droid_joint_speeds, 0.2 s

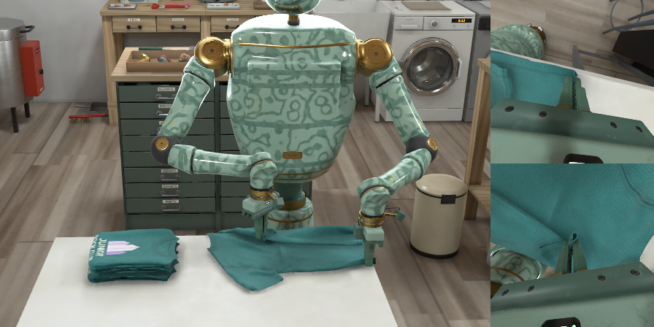R joints 39 30 -78 111 75 -109 65, 303 -99 825, 0 0 -100, 72 -69 0, 5. L joints 31 30 -51 91 72 -105 -12, 409 199 794, 0 0 -100, 100 4 0, 3. Torso joints 405. Base. Camera 2121 -178 1803, -92 2 -38, 2 100 1

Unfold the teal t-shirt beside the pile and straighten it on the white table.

[0.00, 0.06, 0.07, -0.04, 0.05, 0.03, 0.13, 0.94, 0.00, 0.00, 0.00, 0.00, 0.00, 0.00, 0.00, 0.99, 0.000, 0.000, 0.000, 0.00]
